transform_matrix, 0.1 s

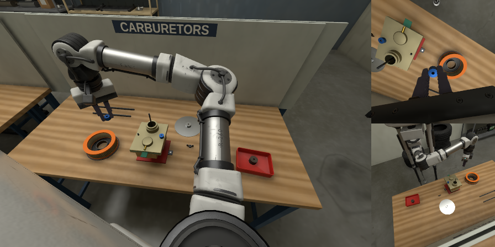R 469 455 266, -1 1 -100, -87 49 1, 17. Base. Head 26 47. Camera 241 35 641, 62 30 -73, 44 -90 0
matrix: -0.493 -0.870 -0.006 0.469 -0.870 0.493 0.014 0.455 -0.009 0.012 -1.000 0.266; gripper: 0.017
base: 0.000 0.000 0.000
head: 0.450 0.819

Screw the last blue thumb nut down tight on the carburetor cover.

matrix: -0.358 -0.934 -0.004 0.505 -0.934 0.358 0.006 0.423 -0.004 0.006 -1.000 0.244; gripper: 0.000
head: 0.453 0.819
